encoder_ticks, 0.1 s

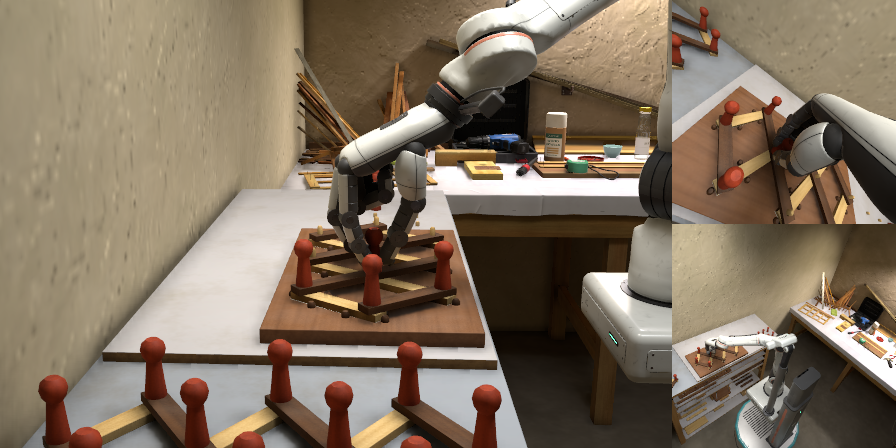R joints -36 -1 115 -50 44 50, 547 269 76, 5 -1 -100, 100 -1 5, 5, tips 22 52 176, 34 78 178, 9 78 177, -15 61 80, -31 60 73. Torso joints 402. Base. Camera 543 1243 363, 5 -97 -25, -100 -5 -1
1637,2041,3360,1483,2554,2612,5,22,52,176,34,78,178,9,78,177,-15,61,80,-31,60,73,402,0,0,2048

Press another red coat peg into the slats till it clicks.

1638,2041,3359,1489,2558,2604,0,22,51,176,33,78,178,9,77,177,-15,61,79,-31,60,73,401,0,0,2048
